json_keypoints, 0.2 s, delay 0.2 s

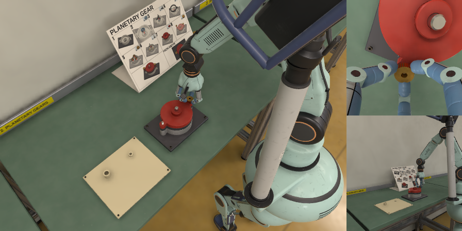R 346 165 103, 0 0 -100, 99 13 0, 22, tips 0 -19 146, 16 9 146, -16 10 146. Base. Camera -216 601 969, 49 -31 -81, -54 -84 -1
{"arm": {"points": [345.4, 165.2, 222.5, 325.0, 162.3, 102.5, 366.4, 167.7, 102.6], "thumb": [0.0, -18.7, 146.4], "index": [16.4, 8.9, 146.0], "middle": [-16.5, 10.1, 146.3]}, "base": [0.0, 0.0, 0.000]}

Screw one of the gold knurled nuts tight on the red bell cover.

{"arm": {"points": [344.6, 164.2, 221.5, 336.3, 174.3, 101.5, 354.3, 154.3, 101.5], "thumb": [0.0, -3.8, 139.4], "index": [-1.3, -0.8, 136.2], "middle": [0.5, -3.9, 135.3]}, "base": [0.0, 0.1, 0.000]}
